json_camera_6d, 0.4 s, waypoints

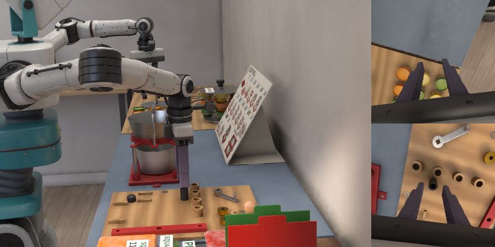R -7 152 1398, 4 97 26, 15 25 -96, 40. L -142 -124 2029, 5 97 26, -89 16 -43, 40. Base. Camera 571, -4 -97 -26
{"right": {"position": [-0.007, 0.152, 1.398], "rotation": [0.987, -0.083, 0.138, 0.154, 0.248, -0.956], "gripper": 0.040}, "left": {"position": [-0.142, -0.124, 2.029], "rotation": [0.452, 0.207, -0.868, -0.891, 0.160, -0.426], "gripper": 0.040}, "base": [0.000, 0.000, 0.000]}

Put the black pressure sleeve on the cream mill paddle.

{"right": {"position": [-0.004, 0.182, 1.406], "rotation": [0.987, -0.083, 0.139, 0.155, 0.248, -0.956], "gripper": 0.040}, "left": {"position": [-0.142, -0.124, 2.029], "rotation": [0.452, 0.207, -0.868, -0.891, 0.161, -0.426], "gripper": 0.040}, "base": [0.000, 0.000, 0.000]}
